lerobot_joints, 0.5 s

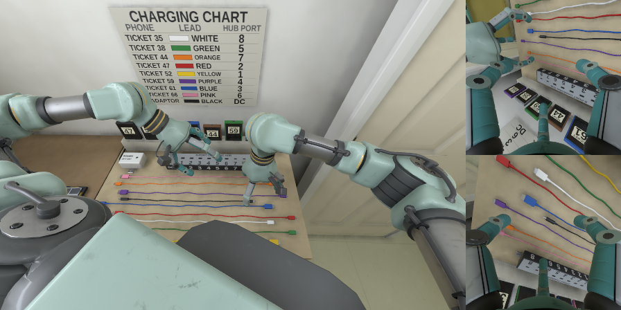R joints 76 -1 -86 98 117 -119 23, 385 102 91, 0 0 -100, -44 90 0, 110, tips 0 -65 147, 54 31 147, -54 31 147. L joints 55 87 -59 136 115 -61 26, 360 266 182, 27 -56 -79, -75 39 -53, 110, tips 0 65 147, 53 -31 147, -53 -31 147. Torso joints 486. Base. Head 27 50. Camera 95 38 597, 57 29 -77, 45 -89 0
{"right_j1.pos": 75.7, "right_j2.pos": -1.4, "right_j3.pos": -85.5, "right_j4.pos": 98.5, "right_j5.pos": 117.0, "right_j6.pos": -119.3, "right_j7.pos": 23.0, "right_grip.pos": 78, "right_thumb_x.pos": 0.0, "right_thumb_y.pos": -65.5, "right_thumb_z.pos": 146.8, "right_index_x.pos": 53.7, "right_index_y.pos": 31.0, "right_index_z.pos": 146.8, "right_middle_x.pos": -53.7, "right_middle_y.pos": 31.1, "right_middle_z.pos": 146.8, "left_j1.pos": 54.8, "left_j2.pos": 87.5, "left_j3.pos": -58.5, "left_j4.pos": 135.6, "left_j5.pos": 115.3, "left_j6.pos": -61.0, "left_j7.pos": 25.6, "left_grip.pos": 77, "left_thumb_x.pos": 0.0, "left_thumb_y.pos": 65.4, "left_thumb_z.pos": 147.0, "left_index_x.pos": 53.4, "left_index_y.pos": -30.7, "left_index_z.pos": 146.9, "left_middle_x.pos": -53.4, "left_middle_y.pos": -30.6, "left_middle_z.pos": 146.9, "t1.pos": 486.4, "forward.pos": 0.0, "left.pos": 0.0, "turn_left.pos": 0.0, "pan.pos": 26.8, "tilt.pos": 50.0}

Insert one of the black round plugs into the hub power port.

{"right_j1.pos": 74.1, "right_j2.pos": -1.1, "right_j3.pos": -85.8, "right_j4.pos": 98.9, "right_j5.pos": 114.9, "right_j6.pos": -119.1, "right_j7.pos": 23.2, "right_grip.pos": 52, "right_thumb_x.pos": 0.0, "right_thumb_y.pos": -51.1, "right_thumb_z.pos": 146.7, "right_index_x.pos": 34.8, "right_index_y.pos": 19.8, "right_index_z.pos": 141.8, "right_middle_x.pos": -34.8, "right_middle_y.pos": 19.8, "right_middle_z.pos": 141.8, "left_j1.pos": 54.8, "left_j2.pos": 87.5, "left_j3.pos": -58.5, "left_j4.pos": 135.6, "left_j5.pos": 115.5, "left_j6.pos": -61.0, "left_j7.pos": 25.5, "left_grip.pos": 52, "left_thumb_x.pos": 0.0, "left_thumb_y.pos": 50.7, "left_thumb_z.pos": 147.0, "left_index_x.pos": 34.8, "left_index_y.pos": -20.3, "left_index_z.pos": 146.9, "left_middle_x.pos": -34.8, "left_middle_y.pos": -20.1, "left_middle_z.pos": 146.9, "t1.pos": 486.1, "forward.pos": 0.3, "left.pos": -0.1, "turn_left.pos": 0.0, "pan.pos": 26.8, "tilt.pos": 50.0}
